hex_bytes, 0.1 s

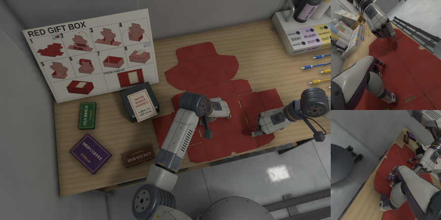R 379 900 267, 9 100 3, -96 10 -25, 29, tips 16 16 107, 16 77 108, 6 44 74, -10 40 66, -21 39 60. L 197 907 321, 1 100 1, -96 2 -26, 68, tips 16 11 122, 16 -100 125, 6 -43 74, -10 -40 66, -21 -39 60. Base. Camera 921, 0 93 37, 100 0 0

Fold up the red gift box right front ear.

80281E7D18607F97F8DBA800800800800800800800800800800800800800800800800800800800800800735800800800800800800800800800800800800800800800800800800
